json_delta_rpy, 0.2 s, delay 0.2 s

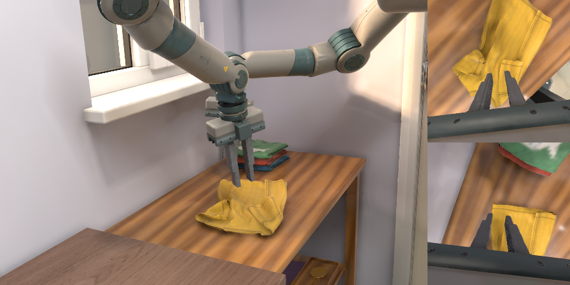R 564 115 872, 8 3 -100, -81 -58 -8, 29. L 382 243 882, 6 -20 -98, -29 -94 17, 28. Base. Camera -388 1034 1285, 71 -65 -27, -68 -73 -5

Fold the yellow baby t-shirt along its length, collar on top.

{"right": {"position": {"x": 3.2, "y": 0.2, "z": -5.1}, "rotation": {"roll": -0.1, "pitch": 0.4, "yaw": -0.3}}, "left": {"position": {"x": 0.4, "y": -3.3, "z": -1.1}, "rotation": {"roll": 0.8, "pitch": 1.3, "yaw": 6.3}}}
